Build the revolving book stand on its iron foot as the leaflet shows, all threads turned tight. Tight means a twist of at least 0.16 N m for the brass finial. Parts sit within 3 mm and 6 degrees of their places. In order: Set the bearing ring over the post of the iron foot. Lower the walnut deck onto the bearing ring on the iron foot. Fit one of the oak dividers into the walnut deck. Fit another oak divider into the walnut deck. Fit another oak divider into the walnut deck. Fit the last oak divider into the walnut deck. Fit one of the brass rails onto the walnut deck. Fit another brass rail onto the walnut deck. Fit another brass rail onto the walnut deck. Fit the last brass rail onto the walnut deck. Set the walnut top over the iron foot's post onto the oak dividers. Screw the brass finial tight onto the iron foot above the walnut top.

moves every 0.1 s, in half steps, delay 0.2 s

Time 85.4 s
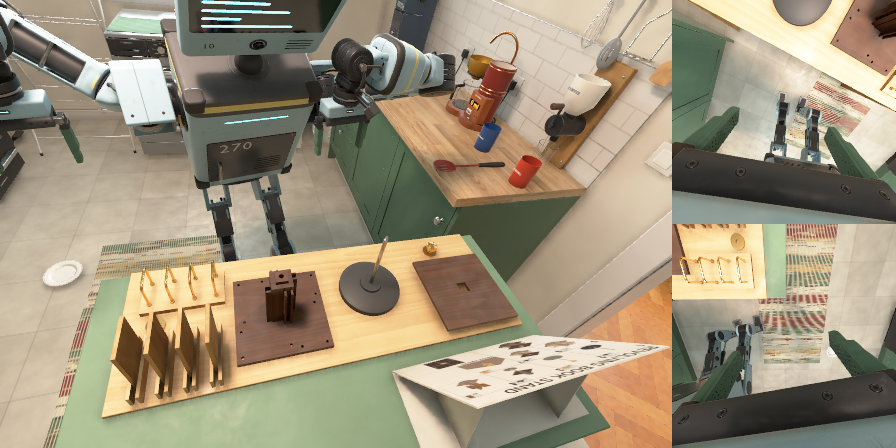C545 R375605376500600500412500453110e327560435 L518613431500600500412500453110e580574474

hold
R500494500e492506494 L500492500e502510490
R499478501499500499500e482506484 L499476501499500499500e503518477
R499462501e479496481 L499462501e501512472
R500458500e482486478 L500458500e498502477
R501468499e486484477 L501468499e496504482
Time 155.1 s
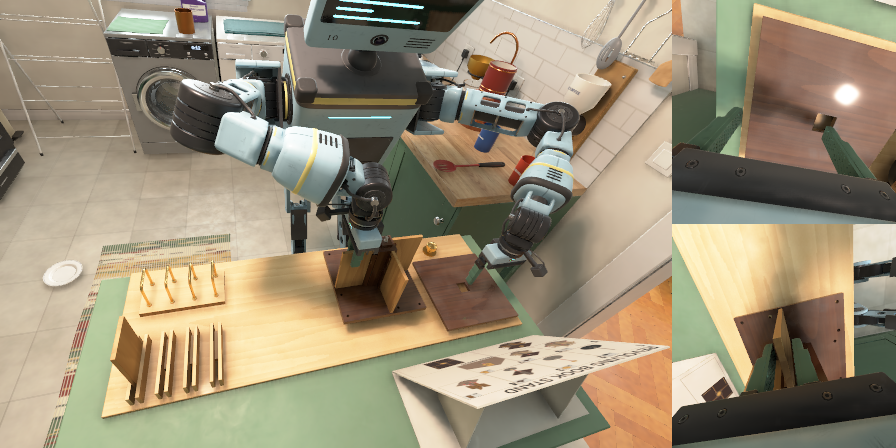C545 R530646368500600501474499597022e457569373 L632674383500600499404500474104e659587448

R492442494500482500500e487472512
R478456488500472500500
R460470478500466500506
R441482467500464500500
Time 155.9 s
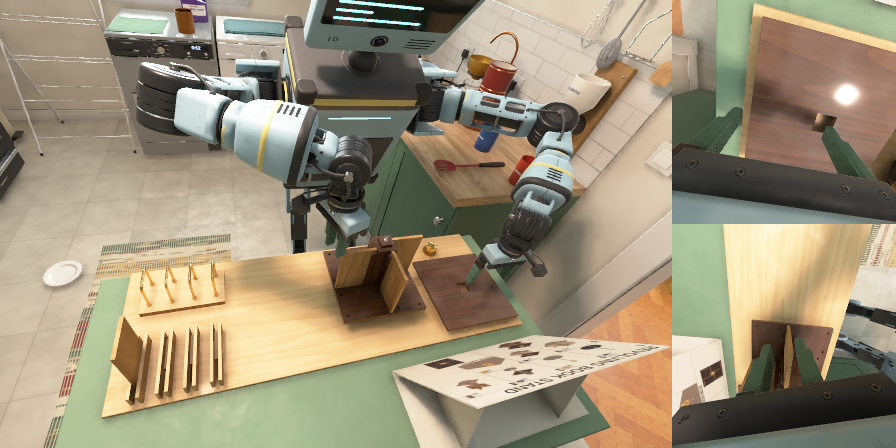C545 R515629360500600500441500581028e443566377 L632674383500600499404500474104e659587448

R405496450500470500500
R408500450499472501500
R408500450499474501500
R405502450500474503500e453518523
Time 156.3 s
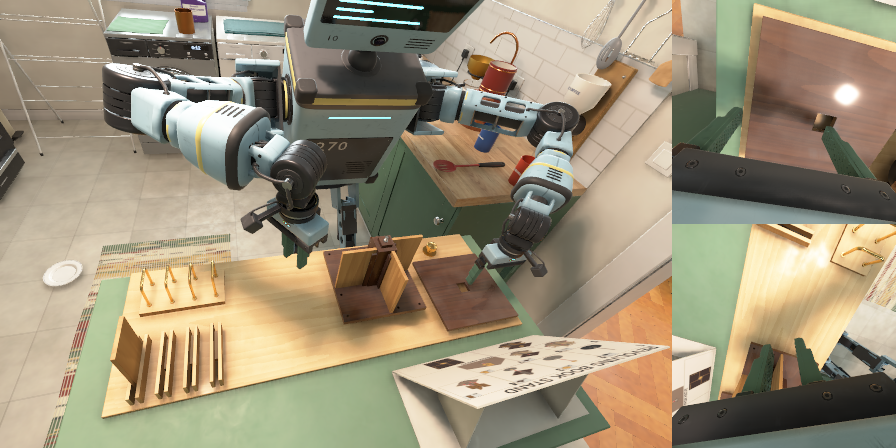C545 R495628349501600500424501565028e427570381 L632674383500600499404500474104e659587448

R406504451500474503500e458514523
R406504451500472500500e463514522
R408506450500472500500
R408508450499474501500
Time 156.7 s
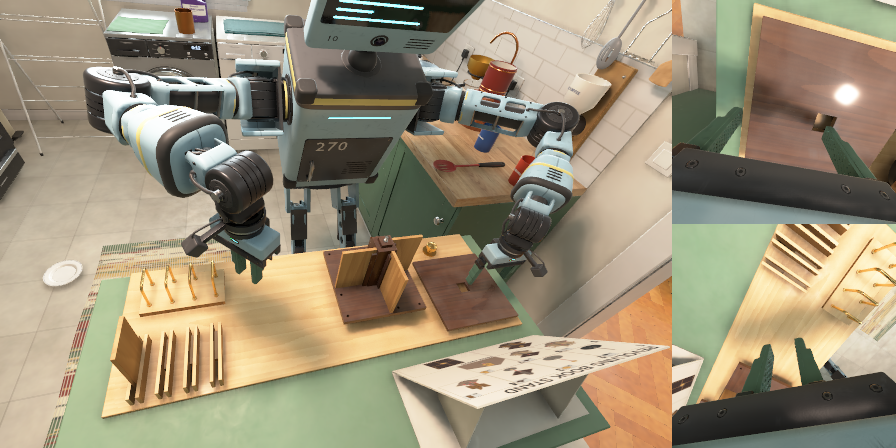C545 R474629339500600500412500548028e416574386 L632674383500600499404500474104e659587448

R406510451499472501500
R408512453499472501500
R408514450500470503500
R409516451501468501500e500510500
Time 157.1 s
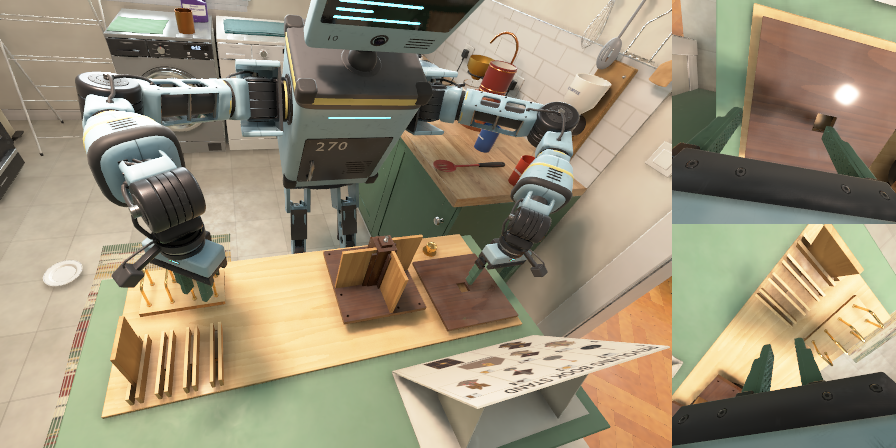C545 R454631328501600500404501529028e409578390 L632674383500600499404500474104e659587448

R411518453500466500500e503504497
R420520457499464501500
R432524463499462501500
R450526473499462501500
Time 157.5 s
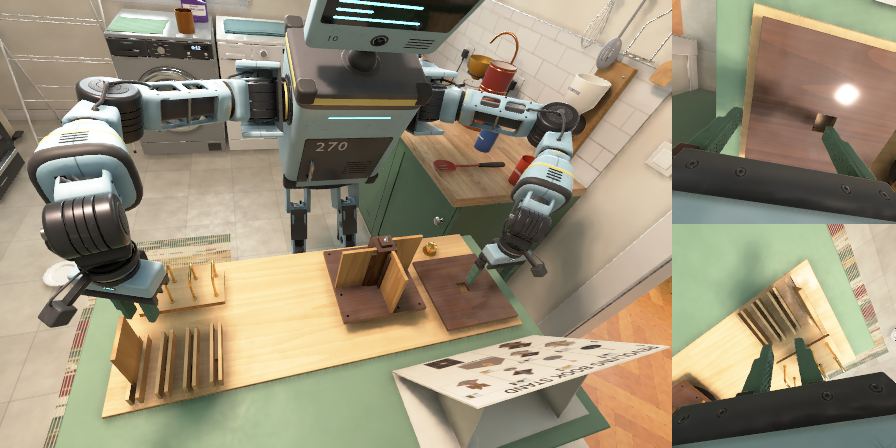C545 R434634318501600500400501505028e409581390 L632674383500600499404500474104e659587448

R465528481500466500500
R483530488500476500500
R494530494499486501500
R499520499499494501500
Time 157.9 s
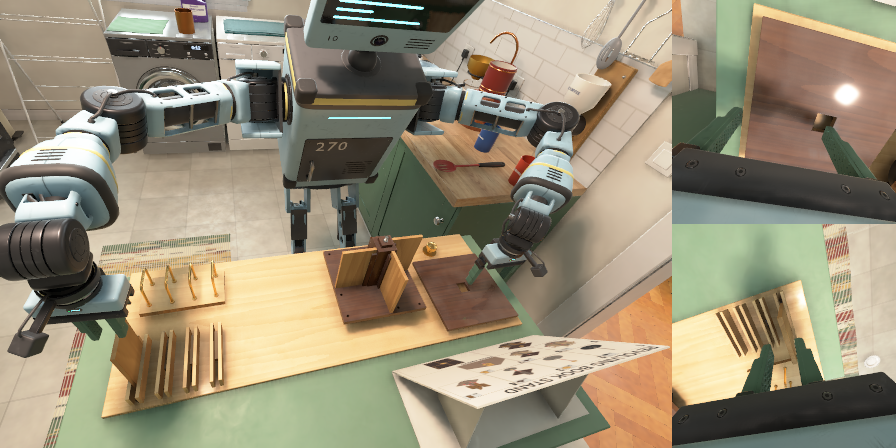C545 R424640312502600501402502479028e410584388 L632674383500600499404500474104e659587448

hold
hold
hold
R500532500500500500492
R500560500
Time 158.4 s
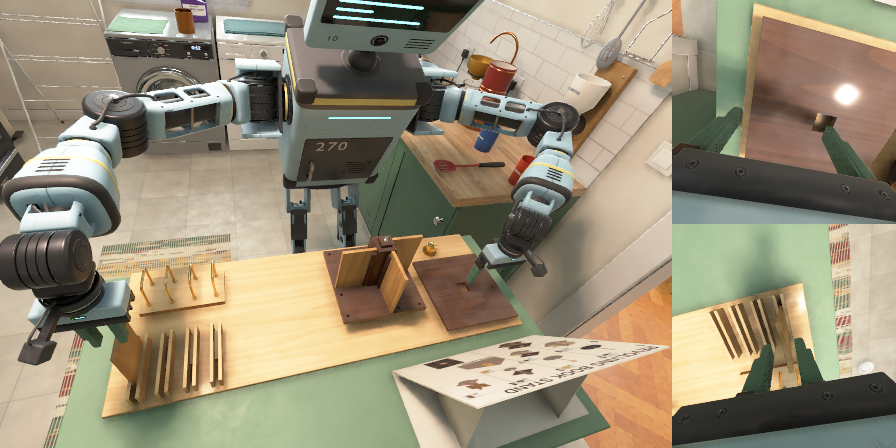C545 R424644312501600500403501474028e411586387 L632674383500600499404500474104e659587448

R499560501
R500540500
R501520501
hold
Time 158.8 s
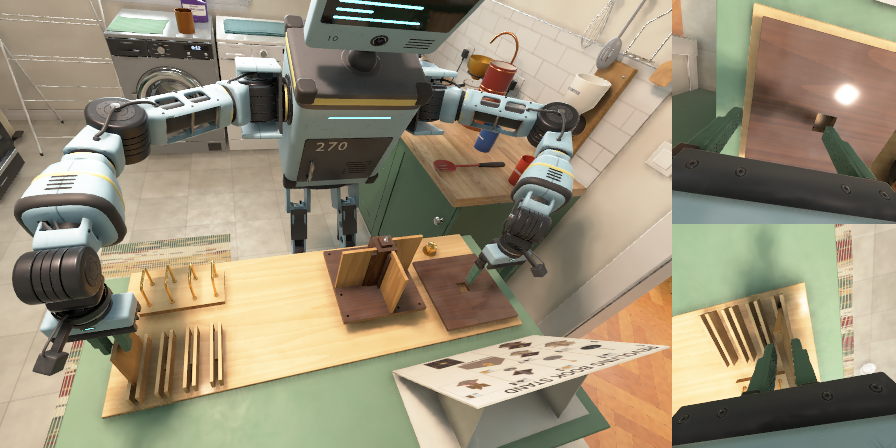C545 R424653312501600500403501475020e411590387 L632674383500600499404500474104e659587448

hold
R499500499500500500480
hold
hold
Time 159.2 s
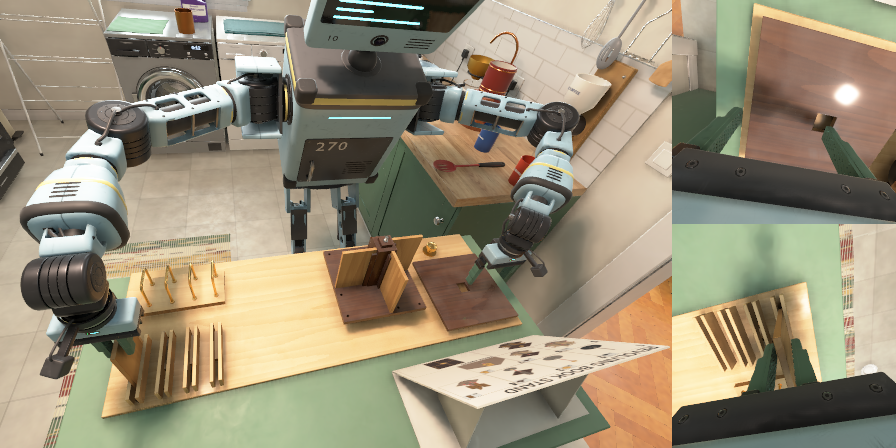C545 R424656312501600500403501475020e410591387 L632674383500600499404500474104e659587448

hold
hold
hold
R500468500e501480499
R500438500500498500500
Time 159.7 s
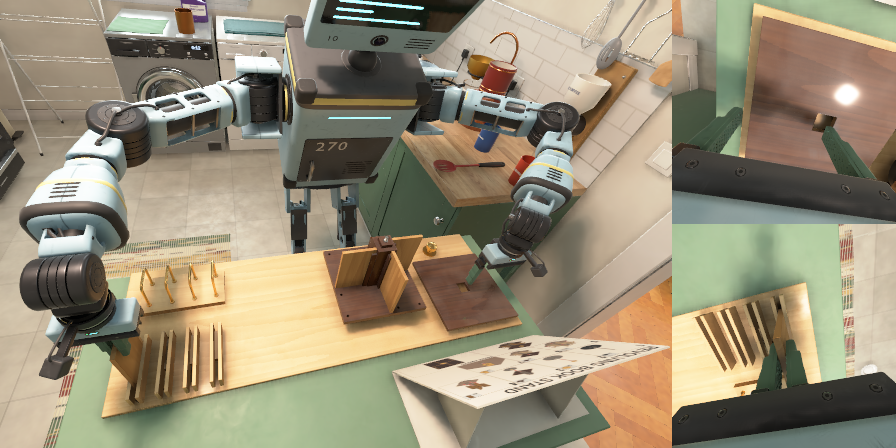C545 R424656312501600500403501475007e411591387 L632674383500600499404500474104e659587448

R501438501500488500500
R504458504501474501500
R510470507501466501500
R518476510500464500500
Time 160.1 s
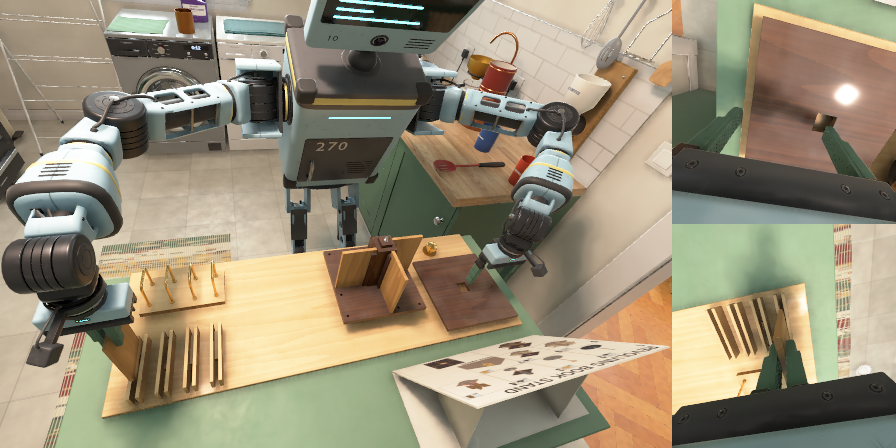C545 R424645312501600500405501468007e410587387 L632674383500600499404500474104e659587448

R522480515500462500500
R526478519500462500500
R533476523500462500500
R538476528500462500500
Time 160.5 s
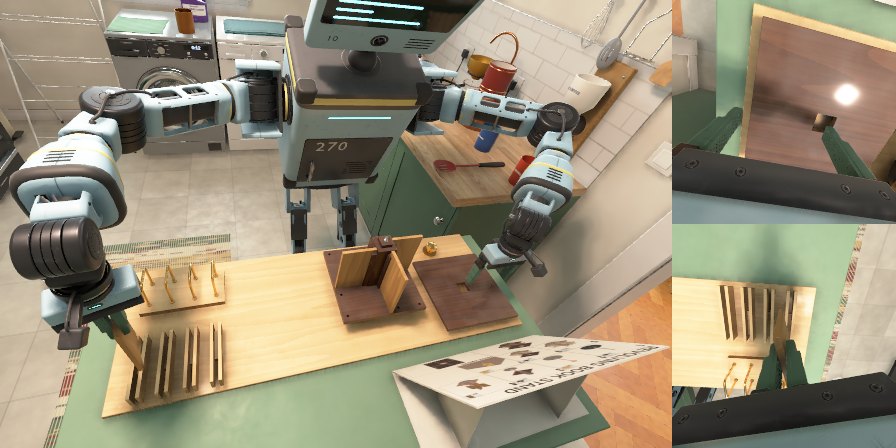C545 R428640315500600500418501443007e409585389 L632674383500600499404500474104e659587448

R540476531503462500500e491486511
R544476532503462500500e496484507
R553476535500462500500e496488507
R556474538500462500500e496492507
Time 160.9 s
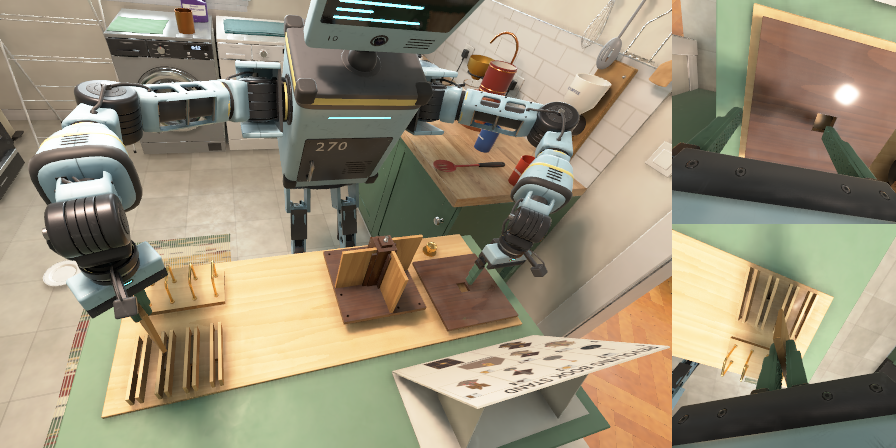C545 R436635321500600501438501422007e407583391 L632674383500600499404500474104e659587448

R557474542501462499500e498490504
R561474544501462499500e501488501
R563472545500462500500e504488499
R565472545500462500500e509488495
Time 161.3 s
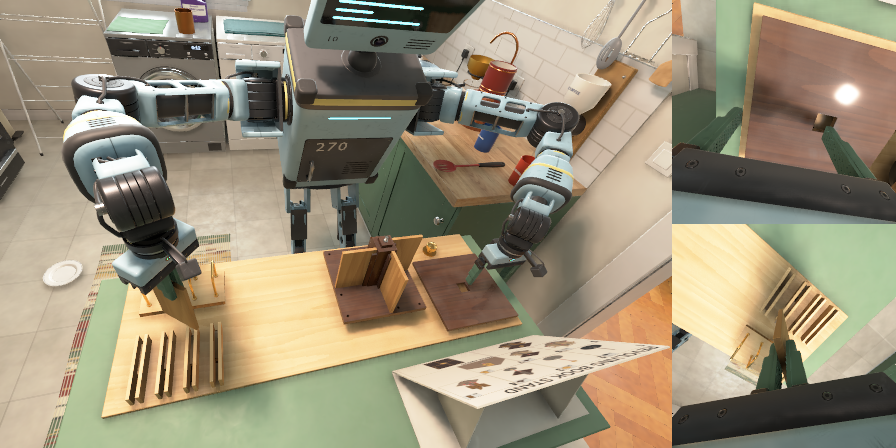C545 R448630330500600501463501407007e406581393 L632674383500600500404500474104e659587448

R570474550501462499500e510484496
R570474550501462499500
R571474551500462500500
R574472551500462500500
